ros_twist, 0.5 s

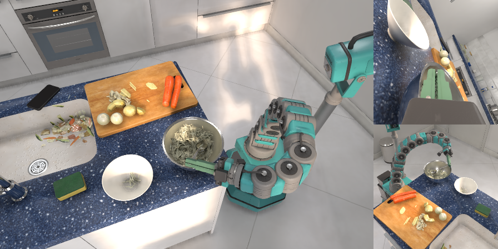R 566 213 980, 72 -67 -17, -30 -53 79, 1. Camera 711 583 1695, -21 -57 -79, -94 35 0

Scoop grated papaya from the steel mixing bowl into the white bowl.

twist: {linear: {x: -0.001, y: 0.000, z: 0.000}, angular: {x: -0.06, y: 0.09, z: 0.02}}
gripper: {position: 0.000}
